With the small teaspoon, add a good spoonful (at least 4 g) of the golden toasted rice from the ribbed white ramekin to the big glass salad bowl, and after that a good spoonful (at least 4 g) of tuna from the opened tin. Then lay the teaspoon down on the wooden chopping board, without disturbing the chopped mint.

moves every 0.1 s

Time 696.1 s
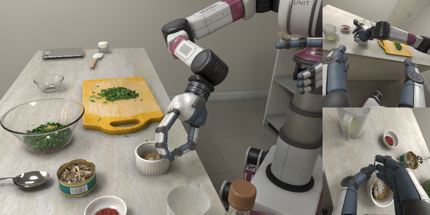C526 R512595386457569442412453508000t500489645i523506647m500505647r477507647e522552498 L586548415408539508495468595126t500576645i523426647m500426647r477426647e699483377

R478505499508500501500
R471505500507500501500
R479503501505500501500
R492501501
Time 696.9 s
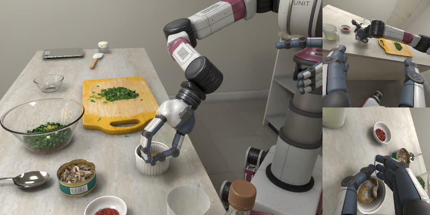C526 R502598386444567452420441510000t500489645i523507647m500505647r477507647e524552492 L586548414408539508495468595126t500576645i523426647m500426647r477426647e699483377

R503503499498510516500
R503503499498510516500
R503503498500510516500
R504504496503509516500
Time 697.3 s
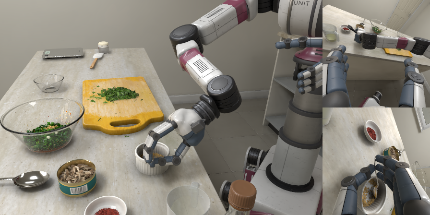C526 R503599386423551461438425522000t500489645i523507647m500505647r477507647e529556485 L586548415408539508495468595126t500576645i523426647m500426647r477426647e699483377

R504504495506508516500e522509473
R504504495507508516500
R504504496507507516500
R504501496507506516500
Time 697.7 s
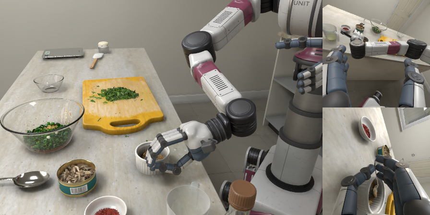C526 R504600384411537473457412521000t500489645i523507647m500505647r477507647e539559474 L586548414408539508494468595126t500576645i523426647m500426647r477426647e699483377

R503499496510505515500
R503496496513504513500
R503494496515502511500
R503493496516501509500
